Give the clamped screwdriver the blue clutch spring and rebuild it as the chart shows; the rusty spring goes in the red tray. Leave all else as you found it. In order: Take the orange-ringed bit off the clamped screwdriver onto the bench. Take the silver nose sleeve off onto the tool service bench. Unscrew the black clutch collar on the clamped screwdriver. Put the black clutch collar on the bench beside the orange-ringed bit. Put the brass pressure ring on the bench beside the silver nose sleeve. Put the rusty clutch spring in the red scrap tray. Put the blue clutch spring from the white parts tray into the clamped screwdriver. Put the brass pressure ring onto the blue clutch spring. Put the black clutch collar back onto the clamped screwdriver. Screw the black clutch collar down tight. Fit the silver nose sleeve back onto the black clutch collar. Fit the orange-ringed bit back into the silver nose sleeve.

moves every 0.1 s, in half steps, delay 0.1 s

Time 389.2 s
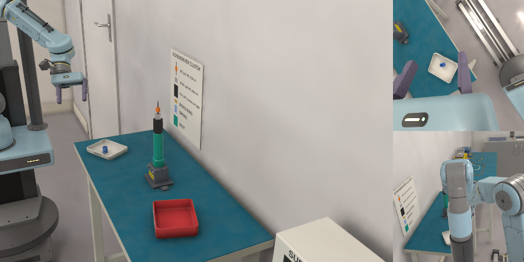C524 R392617558513574434401514496072e316544614

hold
B503500500
B509500500
B518500500
B528500500
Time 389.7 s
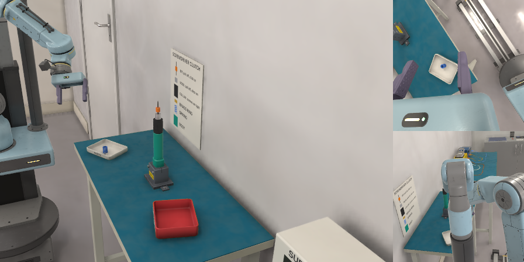C524 R393617556513574434401514496072e317544612

B537500499
B544500499
B551500500
B556499500
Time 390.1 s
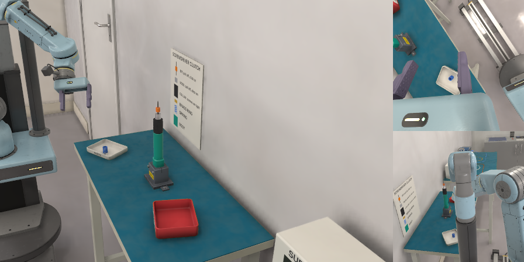C524 R401617541513574434401514497072e323544599

B560499499
B564500499
B567500499
B567500500
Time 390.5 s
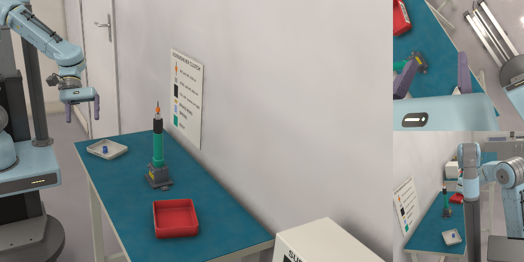C524 R413617516512574434401514497072e335544575

B566500500
B563500499
B559500499
B555500499
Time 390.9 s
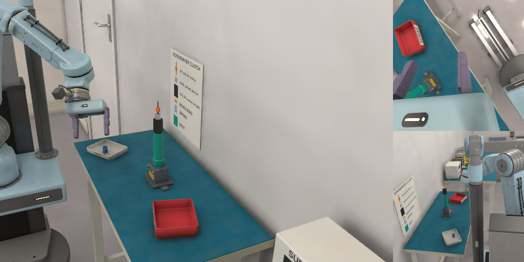C524 R425617491512574434401514497072e348544550

B550500500
B544500500
B535500500
B526500499
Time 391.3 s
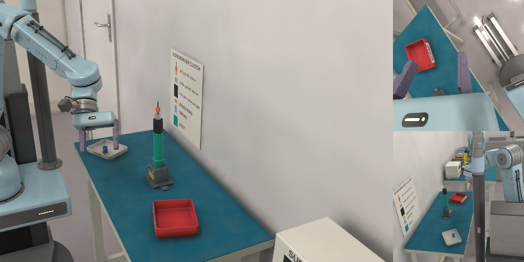C524 R435618471512574434401514497072e358544529

B518500500
B509500500
hold
hold
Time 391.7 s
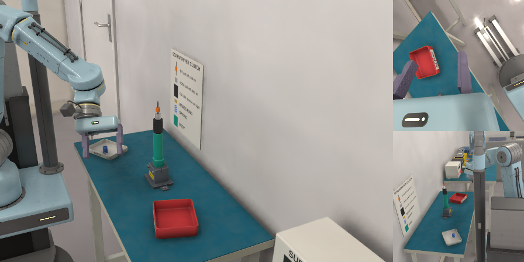C524 R438617465512574434401514497072e362544522

hold
hold
R500500502500502500460
R495500508502510502460
R489502517502520506460
